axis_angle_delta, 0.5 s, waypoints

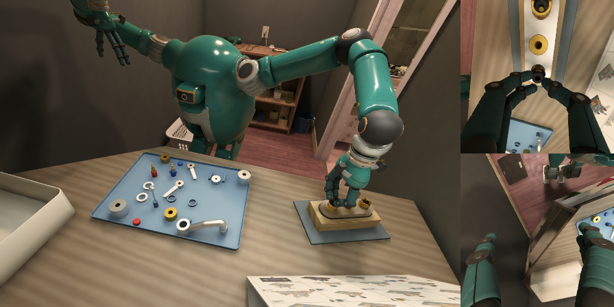R 291 -241 310, 0 0 -100, 0 100 0, 126, tips 0 -75 146, 12 74 147, -12 74 147. L 271 647 112, -6 -1 -100, 78 63 -5, 9, tips 0 15 146, 12 -14 148, -12 -7 145. Base. Camera 753 580 545, -67 -39 -63, -55 83 7

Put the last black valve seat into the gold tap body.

left position: -0.1 -0.1 -0.5; gripper: 0.0; thumb: 0.0 -0.4 -0.1; index: 0.0 0.7 -0.2; middle: 0.0 0.1 0.0
